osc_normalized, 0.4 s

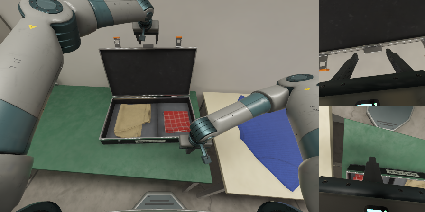R 372 -150 181, 9 0 -100, -2 100 0, 0. L 936 69 502, 67 1 -75, -2 100 0, 93. Base. Head 0 49. Camera 136 -1 809, 66 0 -75, 0 -100 0

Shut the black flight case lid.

[0.000, 0.000, 0.000, 0.000, 0.000, 0.000, 1.00, 0.122, 0.010, -0.108, 0.000, 0.000, 0.000, -0.40, 0.000, 0.000, 0.000, 0.000, 0.000]
